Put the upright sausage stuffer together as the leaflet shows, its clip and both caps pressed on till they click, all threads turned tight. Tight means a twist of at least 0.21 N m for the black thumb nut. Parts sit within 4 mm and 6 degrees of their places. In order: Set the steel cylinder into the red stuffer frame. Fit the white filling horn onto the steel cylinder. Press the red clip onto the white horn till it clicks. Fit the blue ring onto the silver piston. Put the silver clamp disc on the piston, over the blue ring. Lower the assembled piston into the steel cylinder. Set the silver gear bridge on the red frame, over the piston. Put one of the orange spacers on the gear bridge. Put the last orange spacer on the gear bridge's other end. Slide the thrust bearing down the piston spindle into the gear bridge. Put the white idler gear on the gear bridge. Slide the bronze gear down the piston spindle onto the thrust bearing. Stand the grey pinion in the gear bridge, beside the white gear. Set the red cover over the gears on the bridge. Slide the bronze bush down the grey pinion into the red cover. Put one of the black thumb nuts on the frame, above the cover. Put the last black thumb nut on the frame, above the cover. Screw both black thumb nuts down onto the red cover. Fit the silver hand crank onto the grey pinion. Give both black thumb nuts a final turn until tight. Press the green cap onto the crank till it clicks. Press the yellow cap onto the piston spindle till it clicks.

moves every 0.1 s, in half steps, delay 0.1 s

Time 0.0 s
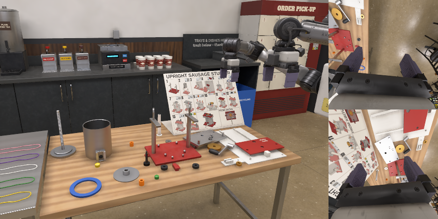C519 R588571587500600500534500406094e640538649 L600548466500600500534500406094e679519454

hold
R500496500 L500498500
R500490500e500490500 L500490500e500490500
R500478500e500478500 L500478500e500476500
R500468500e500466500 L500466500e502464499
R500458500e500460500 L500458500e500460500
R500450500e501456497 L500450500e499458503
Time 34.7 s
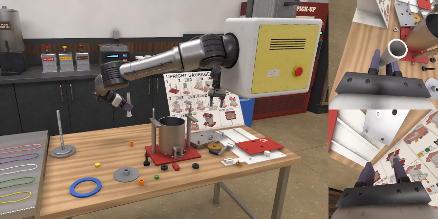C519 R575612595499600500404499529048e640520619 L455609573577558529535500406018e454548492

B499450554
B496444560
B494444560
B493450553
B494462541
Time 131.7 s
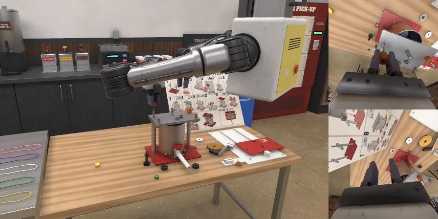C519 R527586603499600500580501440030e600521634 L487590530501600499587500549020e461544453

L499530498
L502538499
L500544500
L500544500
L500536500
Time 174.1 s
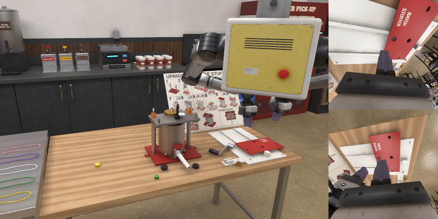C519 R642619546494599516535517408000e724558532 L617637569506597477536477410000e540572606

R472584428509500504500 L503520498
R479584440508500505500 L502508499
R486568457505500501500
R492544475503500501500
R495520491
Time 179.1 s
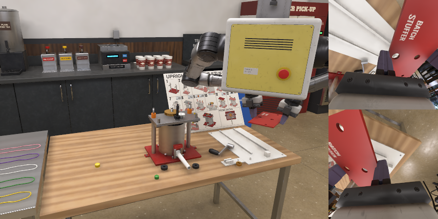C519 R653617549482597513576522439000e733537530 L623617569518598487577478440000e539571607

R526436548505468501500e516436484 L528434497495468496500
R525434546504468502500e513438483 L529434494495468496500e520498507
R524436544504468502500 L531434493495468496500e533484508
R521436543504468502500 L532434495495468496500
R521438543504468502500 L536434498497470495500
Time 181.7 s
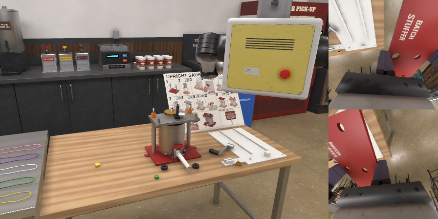C519 R673581574478598496597522514000e738504525 L638581566523597504596477514000e563561609

B500500517
B500500517
B500500517
B500500516
B500500514
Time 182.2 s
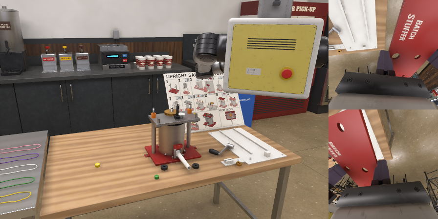C519 R668581578479598495596522519000e736504532 L633581568522597505595477519000e557561607

B500500513
B500500511
B500500508
B500500506
hold
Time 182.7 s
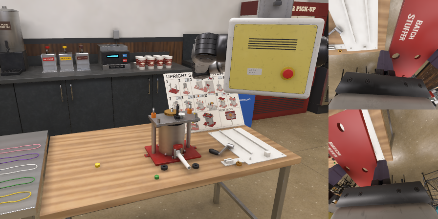C519 R664581581479598494595522523000e734504538 L630581570522597506594477523000e552561605

hold
B500500502
B500500505
B500500508
B500500510
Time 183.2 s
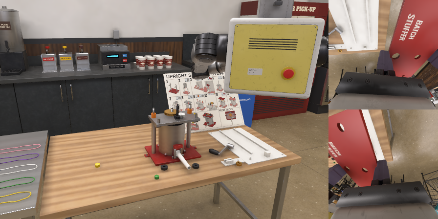C519 R663581582479598494594522524000e733504540 L629581570522597506594477525000e550561604

B500500512
B500500513
B500500515
B500500516
B500500517
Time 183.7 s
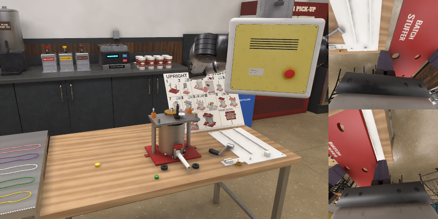C519 R658581585479598493593522529000e731504547 L625581572522597507593477529000e545561602

B500500517
B500500518
B500500517
B500500517
B500500515
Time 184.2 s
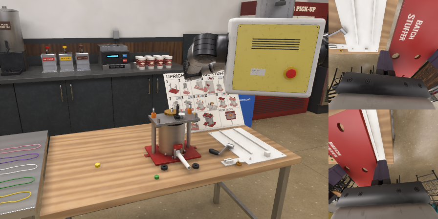C519 R653581589480598492591522534000e728504554 L621581573521597509591477535000e539561599

B500500514
B500500512
B500500511
B500500508
B500500506
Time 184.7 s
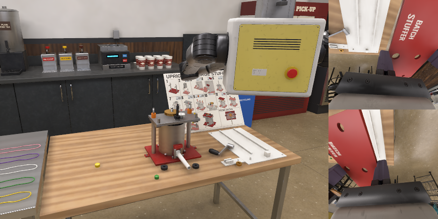C519 R649581591480598491590522539000e725504560 L617581574521597510589477539000e534561596

hold
B500500502
B500500502
B500500504
B500500506
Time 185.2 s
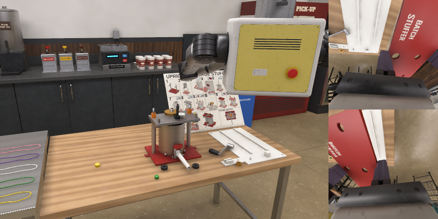C519 R647581592480598491589522540000e724504562 L616581574521597510589477540000e533561595

B500500509
B500500511
B500500513
B500500515
B500500516
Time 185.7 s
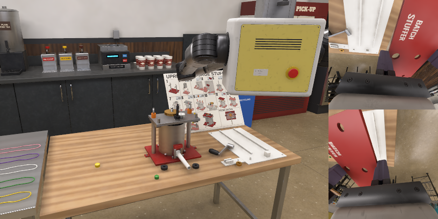C519 R644581593481598490588522543000e721504566 L613581575520597510587477543000e529561593

B500500517
B500500517
B500500517
B500500517
B500500517
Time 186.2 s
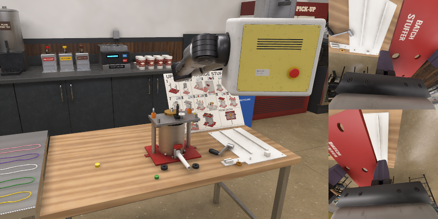C519 R637581596481598489585522549000e716504575 L608581576520597512584477549000e522561587

B500500517
B500500515
B500500514
B500500512
B500500510
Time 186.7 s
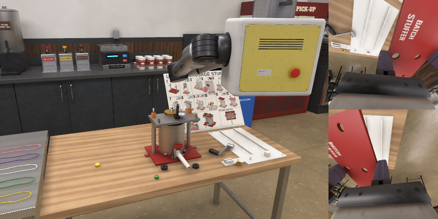C519 R631581598482598488582522553000e711504581 L603581576519597513581477554000e517561583

B500500507
B500500505
hold
B500500501
B500500502
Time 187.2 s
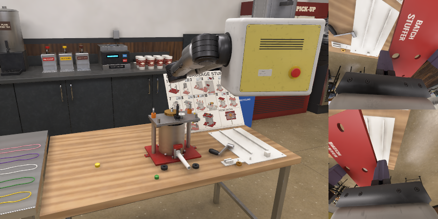C519 R629581599482598488581522555000e710504583 L602581576519597513580477555000e516561581

B500500505
B500500508
B500500511
B500500513
B500500514
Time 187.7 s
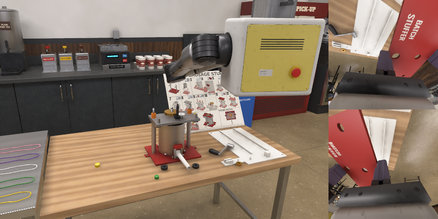C519 R627581600482598487579522557000e708504585 L600581576519597514579477557000e514561580

B500500515
R490500492 B500500517
B500500517
L507494508502500496500 B500500517
B500500517
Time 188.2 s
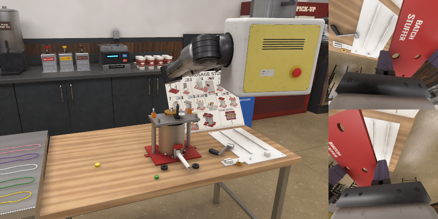C519 R620581601483598486576522562000e701504593 L594581576518597515575477562000e508561574

B500500517
B500500515
B500500513
B500500511
B500500509
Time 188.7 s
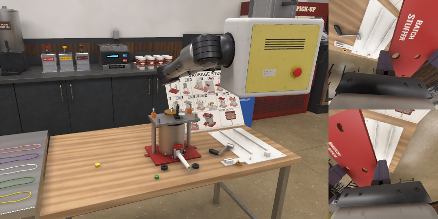C519 R614581602484598485572522565000e697504597 L590581576517597516572477566000e505561570

L508496509 B500500507
B500500505
hold
B500500502
B500500503
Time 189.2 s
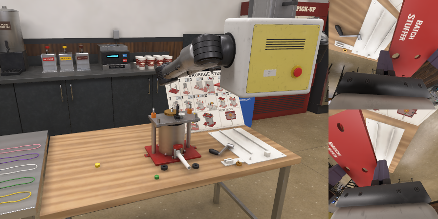C519 R612581602484598485571522567000e694504599 L589581576516597516570477567000e503561567

B500500506
B500500508
B500500510
B500500512
B500500514
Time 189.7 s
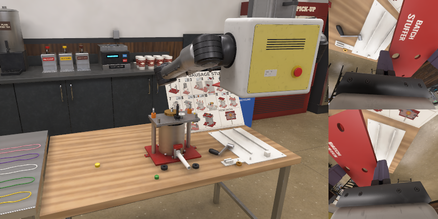C519 R609581603485598485569522569000e692504601 L586581575516597516569477569000e501561565

B500500516
B500500517
B500500517
B500500517
B500500517
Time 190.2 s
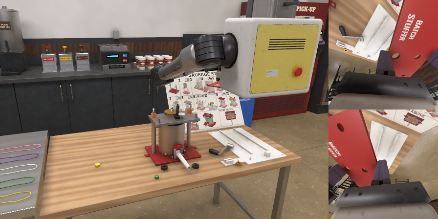C519 R602581603486598484565522573000e684504608 L581581574515597517564477573000e496561558

B500500517
B500500517
B500500516
B500500514
B500500512
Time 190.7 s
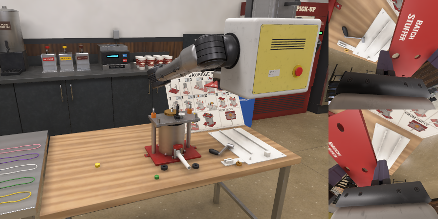C519 R596581603487598483560522577000e677504613 L576581573514597518560477577000e493561552

B500500510
B500500508
B500500506
hold
B500500502
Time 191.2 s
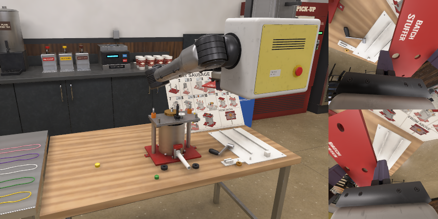C519 R593581603487598482558522578000e674504615 L574581572513597518558477579000e491561549

B500500502
B500500504
B500500506
B500500509
B500500511
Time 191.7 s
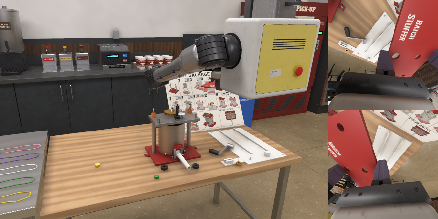C519 R591581603487598482557522579000e672504616 L573581572513597519556477580000e490561547

B500500513
B500500515
B500500516
B500500517
B500500517
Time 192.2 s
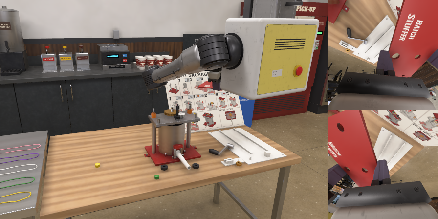C519 R585581603488598482553522582000e667504619 L569581571512597519552477582000e488561543

B500500517
B500500517
B500500517
B500500516
B500500515
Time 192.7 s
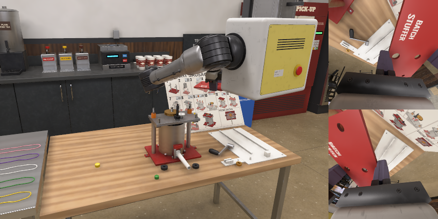C519 R579581602489598481548522585000e658504623 L564581569511597520547477585000e485561536

B500500513
B500500511
B500500509
B500500507
hold
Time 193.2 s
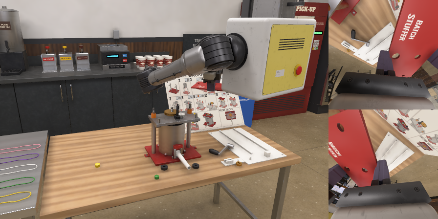C519 R574581601490598480544522587000e652504626 L561581567510597520543477587000e483561530

B500500502
hold
B500500504
B500500506
B500500509
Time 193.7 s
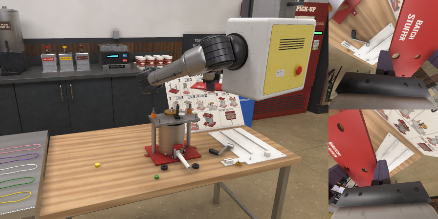C519 R573581600490598480543522588000e651504626 L560581567510597520542477588000e483561529

B500500511
B500500514
B500500515
B500500516
B500500517
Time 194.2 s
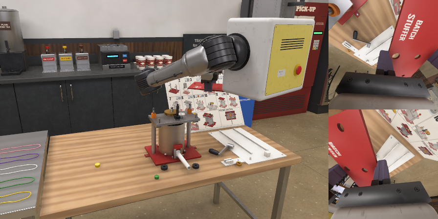C519 R568581599491598480539522589000e645504628 L557581565509597521538477590000e482561524

B500500518
B500500517
B500500517
B500500516
B500500514
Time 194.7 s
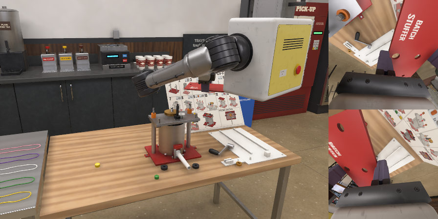C519 R561581597493598479533522592000e637504631 L552581562508597521532477592000e480561517

B500500512
B500500511
B500500508
B500500506
hold
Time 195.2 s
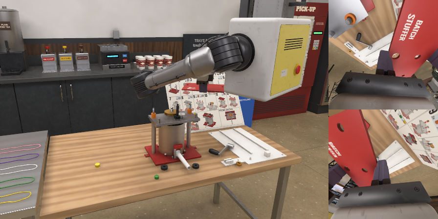C519 R557581595493598479530522593000e631504633 L550581560507597522529477593000e479561512

hold
B500500502
B500500505
L502496511 B500500508
B500500510
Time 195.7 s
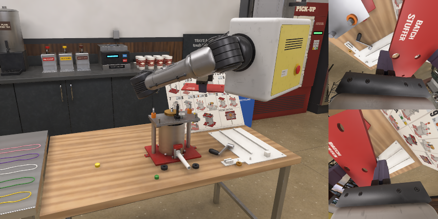C519 R556581595494598479528522593000e629504633 L549581560507597522528477593000e479561510

B500500512
B500500513
B500500514
B500500516
B500500517
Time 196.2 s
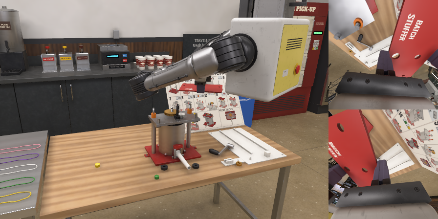C519 R551581593495598479524522595000e623504634 L546581557505597522523477595000e478561505

B500500517
B500500517
B500500517
B500500517
B500500516
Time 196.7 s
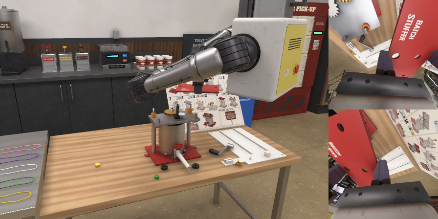C519 R545581590496598478518522596000e614504635 L542581554504597522517477596000e478561497

B500500515
B500500513
B500500511
B500500509
B500500506
